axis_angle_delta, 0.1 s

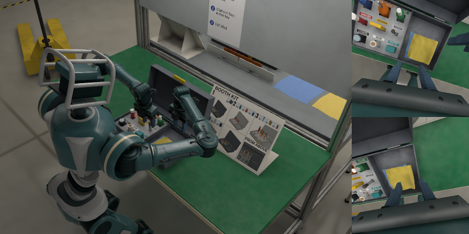R 461 -113 978, -2 1 -100, -4 -100 -1, 45. L 367 2 1001, 16 2 -99, 7 -100 -1, 45. Base. Camera -455 -930 2094, 56 52 -65, 68 -73 1

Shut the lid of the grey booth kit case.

right position: -1.0 -3.7 0.3; rotation: -0.16 -0.17 0.97 1.4; gripper: 5.8
left position: 0.7 2.2 2.0; rotation: -0.15 -0.12 0.98 5.4; gripper: 4.9
base: 0.0 0.0 0.0
